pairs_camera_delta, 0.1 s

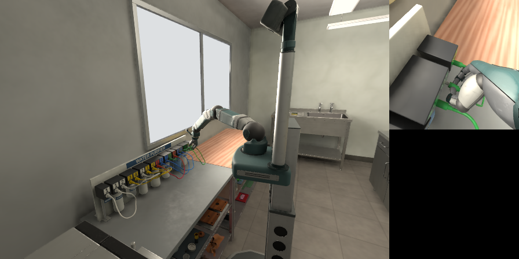R -49 190 1680, -56 83 6, 52 30 80, 1, tips 18 36 106, 19 59 108, 6 45 63. Base. Camera 768, -4 -97 -25

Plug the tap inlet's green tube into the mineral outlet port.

position x=-3 y=-2 z=+2 rotation rx=+0.3 ry=+0.1 rz=+0.4 grip=-1 thumb thumb_x=+2 thumb_y=+19 thumb_z=-12 index index_x=+4 index_y=-19 index_z=-13 middle middle_x=+0 middle_y=+0 middle_z=+0 | base forward=+0 left=+0 turn_left=+0.0
